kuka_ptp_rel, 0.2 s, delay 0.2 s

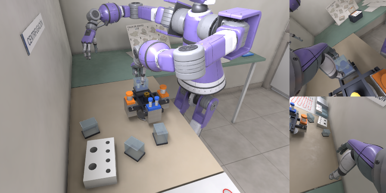R joints 118 89 -108 94 114 -60 -42, 409 -432 252, 0 0 -100, 76 64 0, 81, tips 15 -1 125, 24 95 126, 6 95 125, -10 40 66. L joints 98 16 -102 114 89 -44 -10, 265 -124 174, -1 2 -100, 27 96 1, 43, tips 16 -14 125, 23 -73 125, 6 -73 125, -10 -43 56. Torso joints 526. Base. Camera 733 610 657, -46 -68 -56, -83 56 0

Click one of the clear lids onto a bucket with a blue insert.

R: PTP_REL {A1 -0.07, A2 -0.21, A3 -0.06, A4 -0.40, A5 0.22, A6 0.02, A7 -0.25}
L: PTP_REL {A1 -1.20, A2 -0.30, A3 -0.69, A4 -0.91, A5 -0.99, A6 0.51, A7 -0.48}
L: GRIP(28.0)
L: SET_thumb({thumb_x 1.2, thumb_y -10.4, thumb_z -5.5})
L: SET_index({index_x -0.5, index_y 5.5, index_z -1.5})
L: SET_middle({middle_x 0.2, middle_y 5.0, middle_z -2.9})
